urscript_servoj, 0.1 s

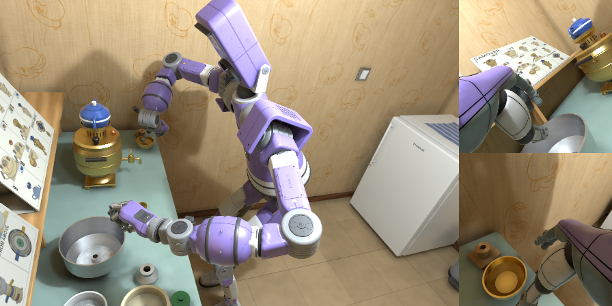R joints 113 62 -119 119 72 -106 -140, 336 -381 94, 22 -37 -90, -86 -52 0, 96, tips 15 -11 123, 24 104 125, 6 105 125, -10 40 66. L joints 46 78 -39 110 163 -16 -95, 509 233 202, 46 -45 -77, -54 54 -64, 34, tips 15 -23 124, 24 -71 125, 6 -71 125, -10 -40 66. Torso joints 421. Base. Camera 527 893 909, -35 -75 -56, -93 32 16
servoj([1.9635, 1.0763, -2.0844, 2.0799, 1.2516, -1.8528, -2.4387]) # right
rq_move(0) # right
set_thumb([0.015, -0.011, 0.123]) # right
set_index([0.024, 0.104, 0.125]) # right
set_middle([0.006, 0.105, 0.125]) # right
set_ring([-0.010, 0.040, 0.066]) # right
servoj([0.8066, 1.3579, -0.6824, 1.9158, 2.8425, -0.2861, -1.6541]) # left
rq_move(166) # left
set_thumb([0.015, -0.023, 0.124]) # left
set_index([0.024, -0.071, 0.125]) # left
set_middle([0.006, -0.071, 0.125]) # left
set_ring([-0.010, -0.040, 0.066]) # left
set_torso([0.421])
set_base([0.000, 0.000, 0.0000])

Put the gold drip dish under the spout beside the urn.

servoj([1.9489, 1.0988, -2.1507, 2.1468, 1.0538, -1.8430, -2.4899]) # right
set_thumb([0.015, -0.011, 0.124]) # right
set_middle([0.007, 0.104, 0.125]) # right
set_middle([0.007, -0.072, 0.125]) # left
